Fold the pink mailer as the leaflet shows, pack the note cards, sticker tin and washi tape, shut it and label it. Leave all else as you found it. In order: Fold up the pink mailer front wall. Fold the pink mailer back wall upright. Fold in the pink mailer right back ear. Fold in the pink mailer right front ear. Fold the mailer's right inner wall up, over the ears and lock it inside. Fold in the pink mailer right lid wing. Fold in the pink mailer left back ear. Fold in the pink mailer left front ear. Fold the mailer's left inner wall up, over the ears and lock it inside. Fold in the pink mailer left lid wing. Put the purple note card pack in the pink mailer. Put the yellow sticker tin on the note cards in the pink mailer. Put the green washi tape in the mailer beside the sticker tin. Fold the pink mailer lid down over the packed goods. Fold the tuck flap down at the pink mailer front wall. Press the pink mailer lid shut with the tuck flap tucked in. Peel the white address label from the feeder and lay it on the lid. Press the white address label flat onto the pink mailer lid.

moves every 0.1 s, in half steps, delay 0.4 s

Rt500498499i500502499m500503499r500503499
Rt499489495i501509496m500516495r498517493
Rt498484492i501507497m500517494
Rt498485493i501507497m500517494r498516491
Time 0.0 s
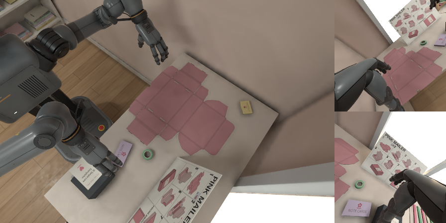C567 R448664279501600500573500431096t517487622i529606624m506607625r482607621e354629250 L483663385499600500427499569096t517513622i529394623m506393625r482393621e421676450

Ri501507496m500516491r498515490
Ri501507496m500515492r498515489
Ri501507496m500511493r499514488
Ri501507496m500507496r499509491
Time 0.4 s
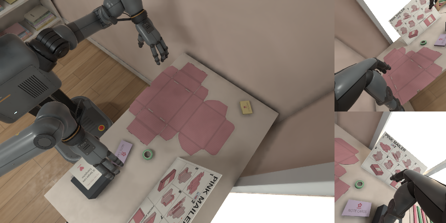C567 R448664279501600500573499431096t515473615i530612621m506625619r480624614e354629250 L483663385499600500427499569096t517513622i529394623m506393625r482393621e421676450

Ri501507496m500506497
Ri501507496m500505498
Ri501507496m500505497
Ri501506496m500505496
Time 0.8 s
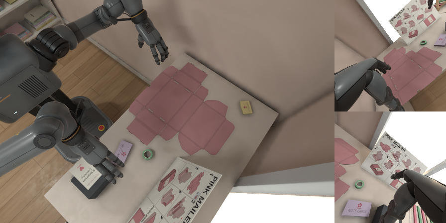C567 R448664279501600500573499431096t515476617i530617618m506641610r478642599e354629250 L483663385499600500427499569096t517513622i529394623m506393625r482393621e421676450

Ri501506495m500506495
Ri501506495m500505496
R500496500i501506495m500503497 L500496500
R500488500i501506495e500488500 L500488500e500488500
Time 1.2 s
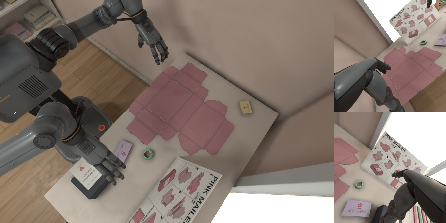C567 R448664279501600500573499431096t515475616i531625614m506648606r478644597e354629250 L483663385499600500427499569096t517513622i529394623m506393625r482393621e421676450

R500476500i501506495e500474500 L500476500e498474501
R498464501i501506495e500464500 L498464501e498464501
R498454501i501506494e500458500 L498454501e502458499
R500446500i501506494e501454502 L500446500e506452499
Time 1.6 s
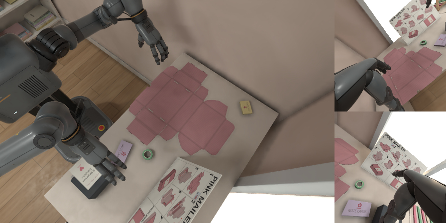C567 R449663279501600500573500431096t515474616i532630610m506653602r478644597e354628250 L483662385499600500427499569096t517513622i529394623m506393625r482393621e422675450

R500452500i501505494e501456502 L499452498e504456500
R499462498i501506494e500460500 L499462498e500462500
R499464498i501505494e499462498 L500464500e498462501
R500460500i501505494e500460500 L500460500e500460500
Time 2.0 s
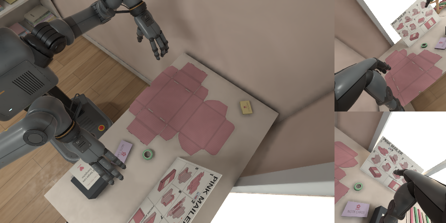C567 R448653279501600500573499431096t515474616i532635606m506653601r478644597e354619251 L483652385499600500427499569096t517513622i529394623m506393625r482393621e422665450

R500458500i501505494e500460500 L498458501e500460500
R500458500e500458500 L498458501e500460500
R500460500i501505493e500460500 L500460500e500460500
R500460500i500503496e500460500 L500460500e500460500
